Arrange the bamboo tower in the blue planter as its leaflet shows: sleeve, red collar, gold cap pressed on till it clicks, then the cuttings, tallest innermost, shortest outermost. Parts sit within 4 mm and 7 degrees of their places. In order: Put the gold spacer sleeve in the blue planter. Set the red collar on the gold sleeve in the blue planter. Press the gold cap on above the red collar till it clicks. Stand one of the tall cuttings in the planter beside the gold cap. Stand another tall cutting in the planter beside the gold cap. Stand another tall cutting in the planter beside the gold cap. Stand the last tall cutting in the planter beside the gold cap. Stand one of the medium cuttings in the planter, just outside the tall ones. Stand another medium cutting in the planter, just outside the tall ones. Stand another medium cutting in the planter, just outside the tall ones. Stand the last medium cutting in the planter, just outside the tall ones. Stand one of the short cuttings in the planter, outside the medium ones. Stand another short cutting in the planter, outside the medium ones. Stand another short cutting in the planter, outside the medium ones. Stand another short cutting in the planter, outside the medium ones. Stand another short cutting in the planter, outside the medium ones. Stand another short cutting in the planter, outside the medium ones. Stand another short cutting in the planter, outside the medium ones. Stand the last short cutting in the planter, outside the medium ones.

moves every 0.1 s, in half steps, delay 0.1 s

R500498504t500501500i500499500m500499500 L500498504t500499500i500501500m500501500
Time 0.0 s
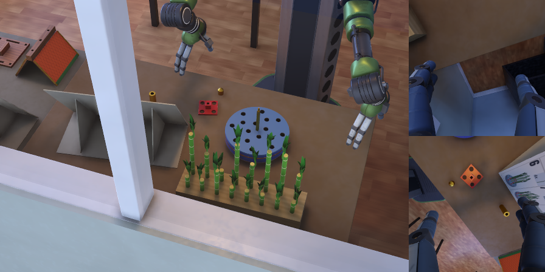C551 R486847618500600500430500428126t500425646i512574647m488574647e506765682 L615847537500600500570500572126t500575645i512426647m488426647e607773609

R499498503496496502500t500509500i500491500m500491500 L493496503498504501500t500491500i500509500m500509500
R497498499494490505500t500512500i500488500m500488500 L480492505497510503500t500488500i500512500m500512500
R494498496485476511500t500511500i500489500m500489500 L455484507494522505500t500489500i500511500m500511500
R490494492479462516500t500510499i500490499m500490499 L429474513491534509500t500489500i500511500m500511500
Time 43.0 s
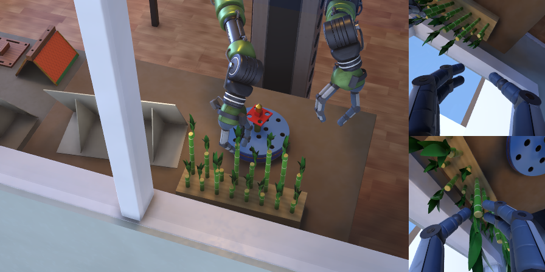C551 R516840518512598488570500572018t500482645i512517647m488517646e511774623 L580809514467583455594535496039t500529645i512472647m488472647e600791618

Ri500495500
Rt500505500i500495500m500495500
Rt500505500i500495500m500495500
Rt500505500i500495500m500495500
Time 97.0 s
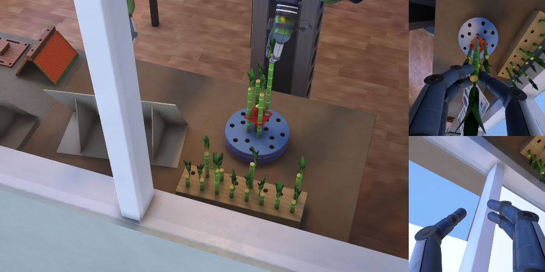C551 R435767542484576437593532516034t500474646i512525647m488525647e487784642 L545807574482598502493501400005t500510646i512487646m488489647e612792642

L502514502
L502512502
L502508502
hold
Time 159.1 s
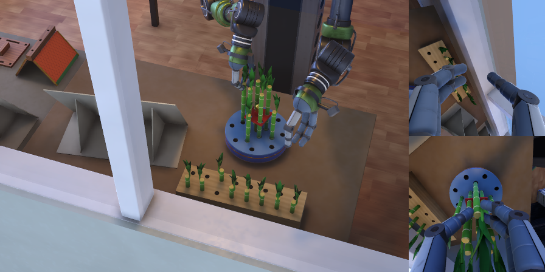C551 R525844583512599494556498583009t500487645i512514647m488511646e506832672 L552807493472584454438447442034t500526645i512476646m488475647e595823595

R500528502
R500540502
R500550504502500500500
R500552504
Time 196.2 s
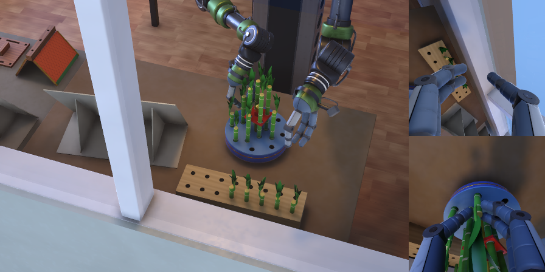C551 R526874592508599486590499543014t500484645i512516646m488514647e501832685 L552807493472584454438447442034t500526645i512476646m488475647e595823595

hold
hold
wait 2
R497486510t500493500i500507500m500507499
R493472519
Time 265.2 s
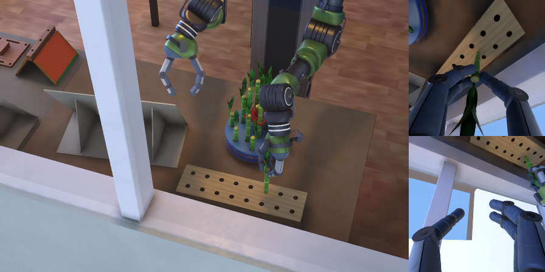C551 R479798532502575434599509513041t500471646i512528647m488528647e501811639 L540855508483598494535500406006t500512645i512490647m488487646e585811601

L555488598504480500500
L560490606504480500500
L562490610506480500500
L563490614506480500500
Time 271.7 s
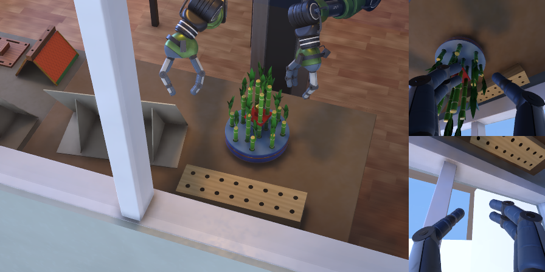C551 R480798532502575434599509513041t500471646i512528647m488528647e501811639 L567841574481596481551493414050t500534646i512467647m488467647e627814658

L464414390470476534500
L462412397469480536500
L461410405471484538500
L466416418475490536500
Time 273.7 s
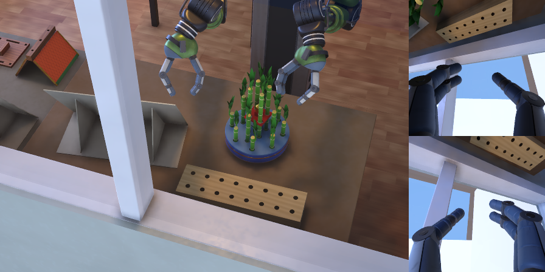C551 R480798532502575434599509513041t500471646i512528647m488528647e501811639 L555811538453571447571494430050t500534646i512467647m488467647e608820641

done
